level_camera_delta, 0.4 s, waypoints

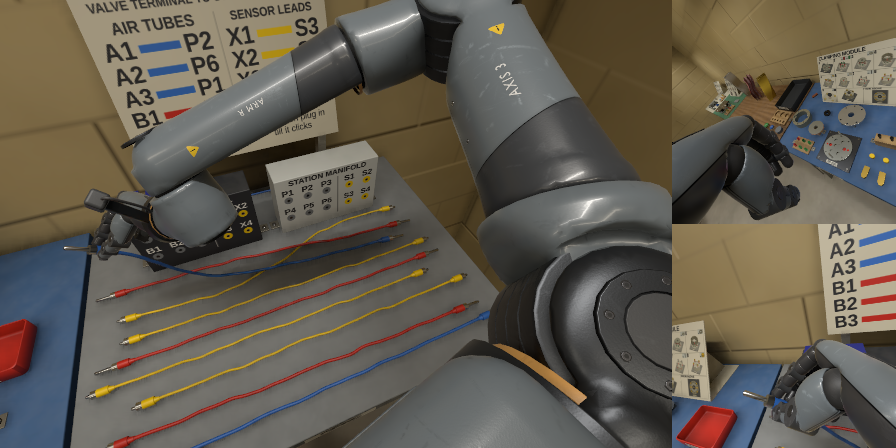R -348 386 303, -71 64 -30, -36 3 93, 5, tips 14 35 124, 24 56 126, 6 59 125, -14 43 56. L -542 106 -217, -1 100 0, 99 1 -14, 22, tips 16 -28 124, 25 -66 124, 6 -66 124, -13 -40 66. Base. Head -35 48. Camera 615, 0 74 67, 100 0 0

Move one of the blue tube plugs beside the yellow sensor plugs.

R450580480512500474495t507535484i498481491m500484492r500499500 L500500500500500500501t500500500i500500500m500500500r500500499 B500500499
